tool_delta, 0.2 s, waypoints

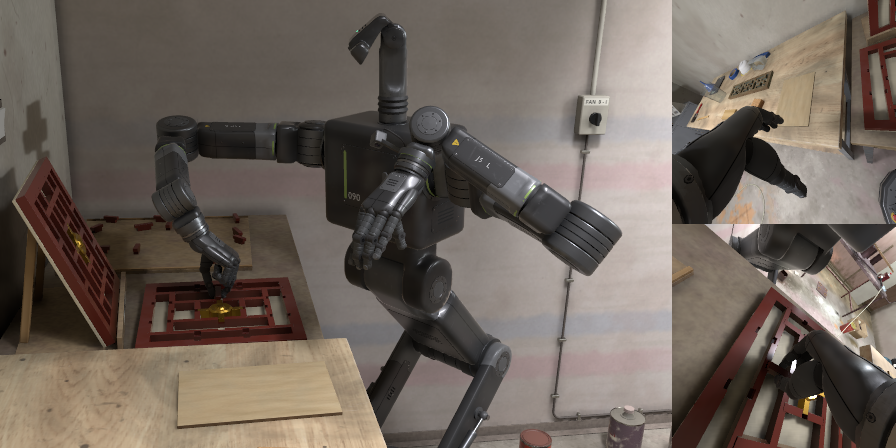R -240 615 1459, -11 99 -4, 99 12 9, 0, tips 15 36 124, 16 58 125, 7 45 63, -10 43 56, -22 42 51. L 82 417 1180, 0 100 0, 70 0 72, 96, tips 15 12 123, 21 -106 124, 4 -106 125, -13 -107 122, -28 -104 102. Base. Camera 1497, 1 30 95, 100 -2 0

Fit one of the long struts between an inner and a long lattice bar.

R500503502500502499499t502512496i502489496m500500500r500500500l500500500 L501500500500500500500 B500500500
